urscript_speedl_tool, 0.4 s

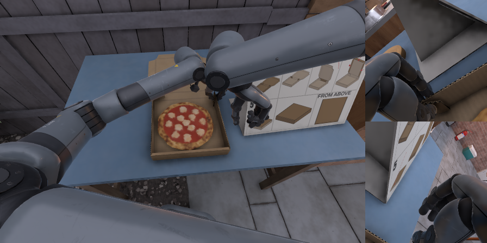R 185 398 269, -6 95 -29, 100 7 1, 26, tips 17 25 124, 25 68 125, 6 68 125, -13 40 66. L 139 503 459, 10 99 2, -98 11 -18, 3, tips 17 -34 122, 24 -52 124, 6 -55 123, -13 -41 59. Base. Head 12 56. Camera 1344, 0 83 56, 100 0 0

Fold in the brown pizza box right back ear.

speedl(in_tool([0.000, 0.000, 0.000, 0.00, 0.00, 0.00]), a=5) # right
rq_move(185) # right
set_thumb([0.000, 0.000, 0.000]) # right
set_index([0.000, 0.000, 0.000]) # right
set_middle([0.000, 0.000, 0.000]) # right
set_ring([0.000, 0.000, 0.000]) # right
speedl(in_tool([0.000, 0.000, 0.000, 0.00, 0.00, 0.00]), a=5) # left
rq_move(242) # left
set_thumb([-0.003, 0.041, 0.009]) # left
set_index([0.002, -0.031, 0.007]) # left
set_middle([0.000, -0.026, 0.007]) # left
set_ring([0.000, 0.003, 0.006]) # left
set_base([0.000, 0.000, 0.000])
set_head([0.00, 0.00])
